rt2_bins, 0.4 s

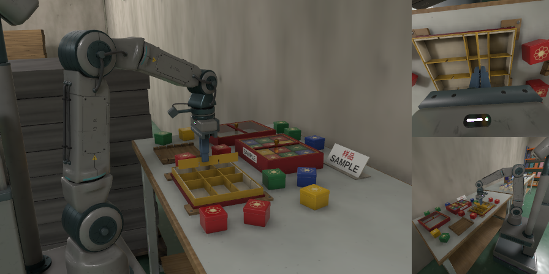R 419 110 85, 1 1 -100, 18 98 1, 2. Base. Camera -89 -847 453, 46 85 -27, 88 -48 -3

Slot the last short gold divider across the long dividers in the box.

0 122 67 122 128 127 126 255 128 128 128
